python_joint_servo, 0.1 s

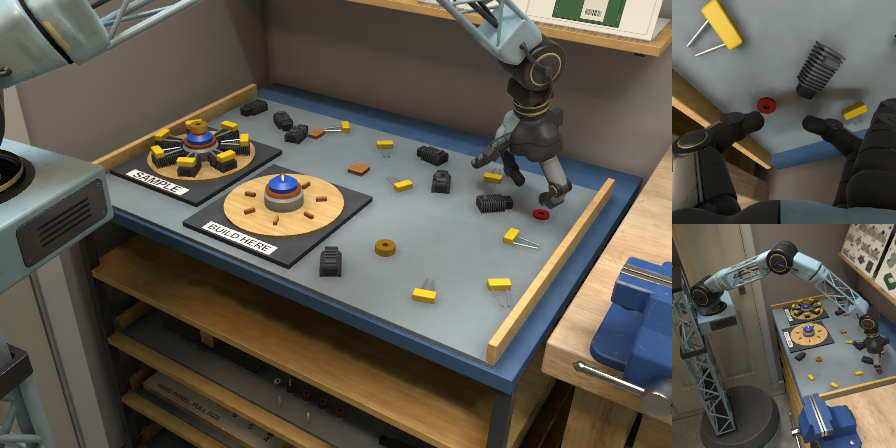R joints 40 62 2 69 5 36 -99, 773 -549 54, 23 -8 -97, 56 83 6, 48, tips 0 -38 163, 30 123 159, 0 34 163, -30 123 159. Torso joints 658. Camera -412 -760 718, 75 39 -54, 46 -89 0
arm.servo_j([0.700, 1.075, 0.036, 1.210, 0.085, 0.628, -1.722])
arm.gripper.move(0.048)
arm.move_thumb(0.000, -0.038, 0.163)
arm.move_index(0.030, 0.123, 0.159)
arm.move_middle(0.000, 0.034, 0.163)
arm.move_ring(-0.030, 0.123, 0.159)
torso.move(0.658)

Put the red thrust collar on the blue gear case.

arm.servo_j([0.666, 1.155, -0.030, 1.021, 0.068, 0.872, -1.635])
arm.gripper.move(0.044)
arm.move_thumb(0.000, -0.034, 0.158)
arm.move_index(0.030, 0.125, 0.156)
arm.move_middle(0.000, 0.032, 0.160)
arm.move_ring(-0.030, 0.125, 0.157)
